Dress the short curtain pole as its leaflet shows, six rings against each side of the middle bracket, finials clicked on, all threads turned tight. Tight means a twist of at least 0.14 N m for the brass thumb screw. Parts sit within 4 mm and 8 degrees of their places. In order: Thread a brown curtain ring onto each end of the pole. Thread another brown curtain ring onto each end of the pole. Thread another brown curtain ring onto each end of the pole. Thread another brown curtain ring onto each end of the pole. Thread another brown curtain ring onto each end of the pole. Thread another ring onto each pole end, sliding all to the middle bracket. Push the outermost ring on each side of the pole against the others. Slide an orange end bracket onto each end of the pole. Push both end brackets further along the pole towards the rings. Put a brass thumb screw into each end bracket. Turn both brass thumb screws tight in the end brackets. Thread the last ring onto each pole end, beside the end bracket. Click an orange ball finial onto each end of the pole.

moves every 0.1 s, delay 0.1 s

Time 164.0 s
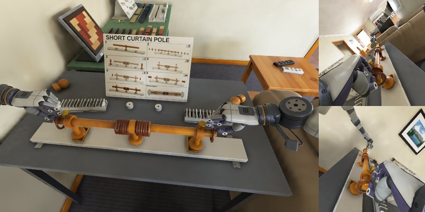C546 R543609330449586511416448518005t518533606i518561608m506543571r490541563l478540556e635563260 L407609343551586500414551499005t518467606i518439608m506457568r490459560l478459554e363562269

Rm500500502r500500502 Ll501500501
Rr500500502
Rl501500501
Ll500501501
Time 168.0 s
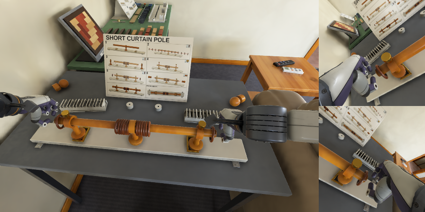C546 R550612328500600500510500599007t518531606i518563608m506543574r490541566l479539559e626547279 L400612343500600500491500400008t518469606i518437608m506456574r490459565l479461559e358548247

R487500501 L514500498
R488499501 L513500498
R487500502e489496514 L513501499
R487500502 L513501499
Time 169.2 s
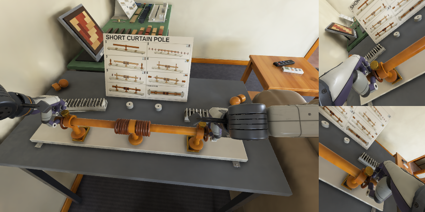C546 R543612329500600500510500599008t518531606i518563608m506543574r490541566l479539559e620546287 L408612342500600500490500400008t518469606i518437608m506456574r490459565l479461559e358550250

Rt500500501
R505499500 L495499501
R515497499 L485497502
R522489498 L478489503
R522477497 L479477502
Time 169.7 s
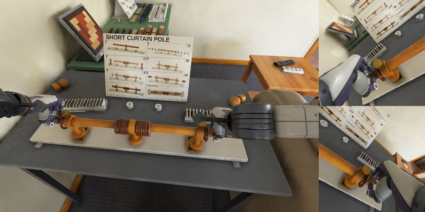C546 R546611328500600500510500599008t518530607i518563608m506543574r490541566l479539559e622546284 L404611342500600500490500400008t518469606i518437608m506456574r490459565l479461559e358549249

R517466498 L484466501
R513462498e508482481 L487462501
R509468499e505484486 L490468501
R505481500 L494481501
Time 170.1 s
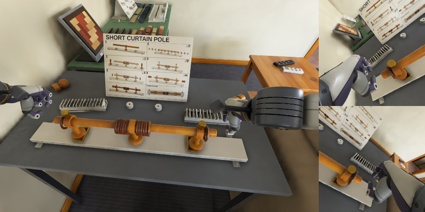C546 R552599328500600500510500599008t518531607i518563608m506543574r490541566l479539559e628542275 L398599343500600500490500400008t518469606i518437608m506456574r490459565l479461559e358547245

hold
hold
hold
hold
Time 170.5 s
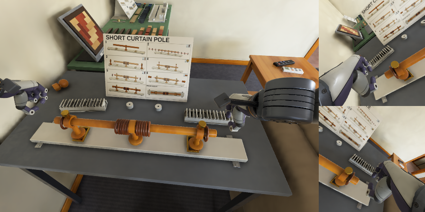C546 R553596328500600500510500599008t518531607i518563608m506543574r490541566l479539559e629539273 L397596343500600500490500400008t518469606i518437608m506456574r490459565l479461559e358547244

Lt500502504i499496505m500500503
Lt500512513i498484514m499496520
Lt500525517i500470516m497475542
Lt499535513i505465510m499451546
Lt498529504i507475502m500443529
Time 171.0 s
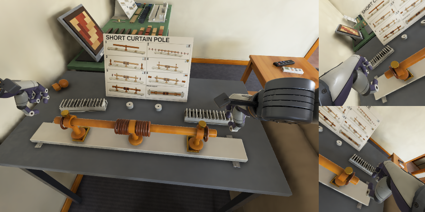C546 R553596328500600500510500599008t518531607i518563608m506543574r490541566l479539559e629540273 L397596343500600500490500400043t518487622i516413625m504445607r490459565l479461559e358547244

Lt498518499i506489499m503463509
Lt498508498i503497499m502481500
Lt499504499
hold
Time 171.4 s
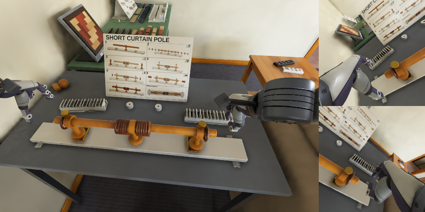C546 R553596328500600500510500599008t518531607i518563608m506543574r490541566l479539559e629540273 L397596343500600500490500400096t516510623i523397625m506398626r490459565l479461559e358547244

Ri500500501
Rt500495507i499507509m499501508
Rt500481515i500521516m499507527
Rt501467516i503534515m499531546
Rt498465509i506532506m501553541
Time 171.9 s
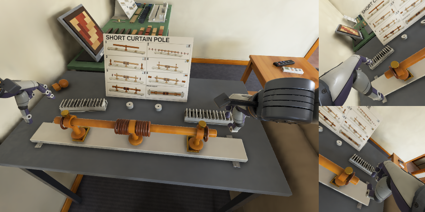C546 R553596328500600500510500599027t518519618i517579622m505545592r490541566l479539559e629540273 L397596343500600500490500400096t515512623i523397625m506394625r490459565l479461559e358547244

Rt498475501i504519500m502550523
Rt497488499i503508499m500536506
Rm500517500
Ri501501500
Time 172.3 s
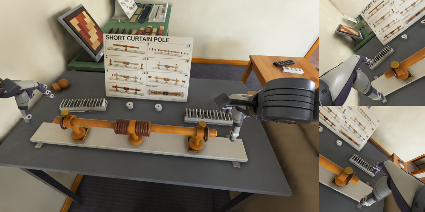C546 R553596328500600500510500599096t516489623i523605624m507599626r490541566l479539559e629540273 L397596343500600500490500400096t515512623i523397625m506394625r490459565l479461559e358547244

hold
hold
hold
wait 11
R511501516500495500500t500508501i500496501m500495500 L491501518503493501500t500492502i500504501m500504500
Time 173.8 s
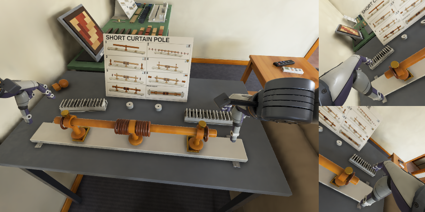C546 R553596328500600500510500599096t515488623i523606624m506607625r490541566l479539559e629540273 L397596343500600500490500400096t515512623i523396625m506394625r490459565l479461559e358547244

R523502533500489501500t500516501i500488501m500488500 L482502537505486501500t500483502i500512501m500512500
R533504546499485501500t500515501i500487501m500488500 L476504551507480501500t500484501i500510500
R534504548500484502500t500512500i500488500m500488500 L475504554507479501500t500489500i500506499m500512500
R534504549500484502500i500489500m500488500e503503494 L474504554508478502500t500490500i500507499m500512500
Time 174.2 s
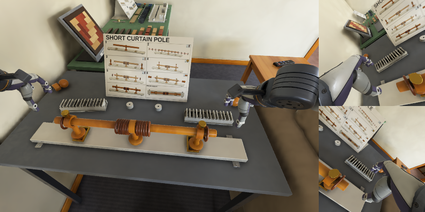C546 R561597340499600499496501600076t515503624i523593626m506595625r490541566l479539559e631542269 L390597357498600506509506401075t515496625i523408626m506405625r490459565l479461559e358550252

R534503548501484502500t500507500i500489500m500488500 L474504554509478502500t500494500i500510500m500512500
R534503549501484501500t500506500i501500500m500499500 L474504554509478502500t500494500i500510500m500505500e512517543
R534504549500484501500t500511500i500499500m500499500r500500499l500500498 L474504555509478502500i500504500m500504500e515515544
R535504550500484502500t500501500i500499500m500499500r500499500l501500500 L474504555508478502500t500499500i500499500
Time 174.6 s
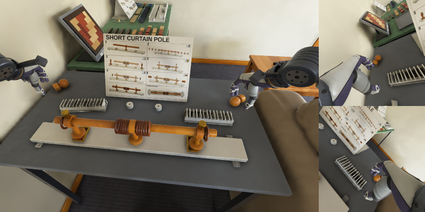C546 R574598358498600498475501597059t515511624i524585626m506585625r490541566l479539559e632543269 L380598377494599515536516408057t515489625i523418626m506417626r490459565l479461559e362557267

R534505549500485502500t500503500i500494500m500494500r500500499l500500499 L475505555508478502500t500495499i500501499m500505499r500500499l500500499
R533510547501486501500t500498500i500500499m500499500r500500501l500500501 L475510553508480502500t500499500i500501500m500501500r500500501l501500500
R531517544501487501500t500498500i500499500m500498500 L476517551507482502500t500494500i500505500m500503500r500500499l500500499
R529528540501490501500 L477527547506486502500t500503500i501500500m500498500r500500501l500500501
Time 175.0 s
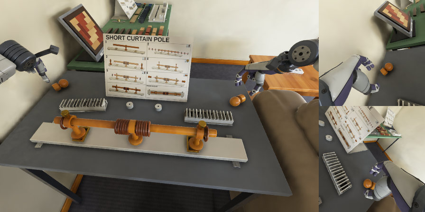C546 R588602378495600497455501589054t515514624i524583625m506583625r490540566l478539559e625548281 L369602400486596522561526425051t515485624i523419625m506420625r490459565l479461559e373565289

R526535537501492500500 L480535543505489501500m500499500
R522538531501495500500i500499500 L483538536504492501500t500504500i500498500
R518532525501496500500 L486534529503494501500
R511520515 L491521518
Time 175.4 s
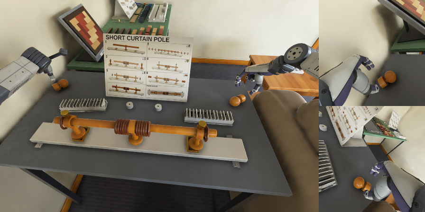C546 R596615391494600497447500585054t515512624i524581625m506581625r490540566l478539559e615558292 L362615414483595525569530434054t515488624i524418625m506419625r490459566l478461560e385571302

R505508506 L496509508
hold
hold
hold
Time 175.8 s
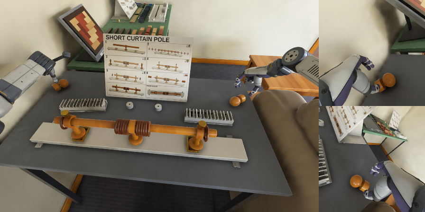C546 R598617392495600497447499585054t515512624i524581625m506581625r490540566l478539559e613560294 L361617417482595526569531435054t515488624i524418625m506419625r490459566l478461560e388572305

hold
hold
hold
hold
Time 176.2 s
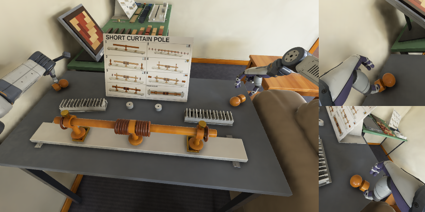C546 R598617392495600497447499585054t515512624i524581625m506581625r490540566l478539559e613560294 L361617417482595526569531435054t515488624i524418625m506419625r490459566l478461560e388572305

R500511500e498501503 L500510499500498500500
R499522501499500500500 L500521499500497500500
R499528501 L501529499500497500500
R500527501 L500527500500498500500
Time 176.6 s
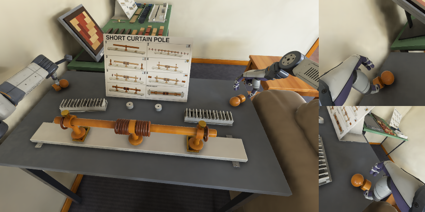C546 R597624393495600496447500585054t515512624i524581625m506581625r490540566l478539559e612562295 L361624416481595525571531437054t515488624i524418625m506419625r490459566l478461560e390575306

R500525500 L501525499
R500523499 L500522499
R500514499 L500515499
R500506500
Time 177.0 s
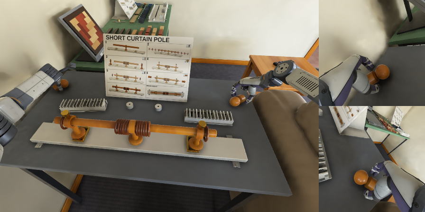C546 R597632392495600496447500585054t515512624i524581625m506581625r490540566l478539559e610566296 L361632416481595525572531437054t515488624i524418625m506419625r490459566l478461560e392578306

hold
R500500500t500505500i500495500m500495500 L500499500t500494500i500505500m500505500
hold
Ri500495500m500495500 Li500505500m500505500
